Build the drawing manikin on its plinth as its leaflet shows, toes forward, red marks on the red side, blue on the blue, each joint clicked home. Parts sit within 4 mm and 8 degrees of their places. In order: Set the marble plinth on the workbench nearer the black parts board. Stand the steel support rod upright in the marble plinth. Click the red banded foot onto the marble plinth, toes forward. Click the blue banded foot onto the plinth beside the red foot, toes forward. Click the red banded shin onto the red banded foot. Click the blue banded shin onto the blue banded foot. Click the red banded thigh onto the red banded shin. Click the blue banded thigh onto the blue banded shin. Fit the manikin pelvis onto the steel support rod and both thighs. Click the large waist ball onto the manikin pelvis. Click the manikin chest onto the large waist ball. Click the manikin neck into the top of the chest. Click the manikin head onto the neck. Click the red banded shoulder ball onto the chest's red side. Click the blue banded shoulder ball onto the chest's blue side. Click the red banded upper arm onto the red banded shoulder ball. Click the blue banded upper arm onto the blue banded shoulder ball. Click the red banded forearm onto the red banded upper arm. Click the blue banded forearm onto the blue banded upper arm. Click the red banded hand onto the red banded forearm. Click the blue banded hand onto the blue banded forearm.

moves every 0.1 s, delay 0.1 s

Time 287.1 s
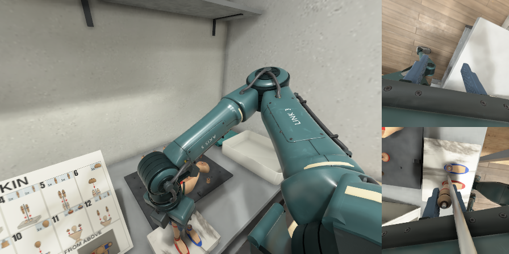C526 R493601318510598518585501448021e547517343 L380588177500600500429500570065e406499238 E460526

R500508500
R500509500
R500510500
R500510501499500500500
hold
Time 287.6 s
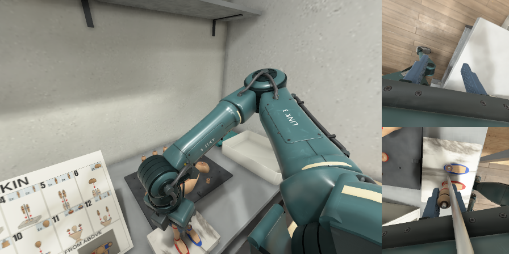C526 R493603318510598518585501448021e546519343 L380588177500600500429500570065e406499238 E460526

hold
R500506500
R500502500
R500499501e501496499
R500496500
hold
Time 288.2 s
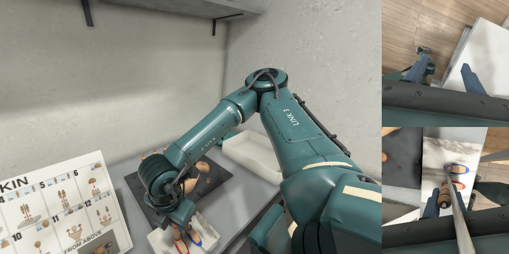C526 R493603318510598517585501448021e547518343 L380588177500600500429500570065e406499238 E460526

hold
hold
R499495500500500500511
hold
R500496500
hold
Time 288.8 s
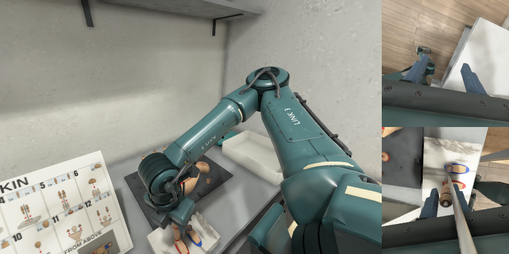C526 R493602318509598517585501448032e547517343 L380588177500600500429500570065e406499238 E460526

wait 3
R500501500
hold
R500501500
hold
hold
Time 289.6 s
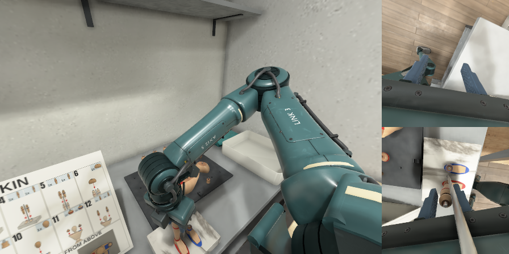C526 R493602318510598517585501448032e547517343 L380588177500600500429500570065e406499238 E460526

hold
R499490498
R498478496
R496465495500499499500
R496455495501498499507
R496450495501496499500
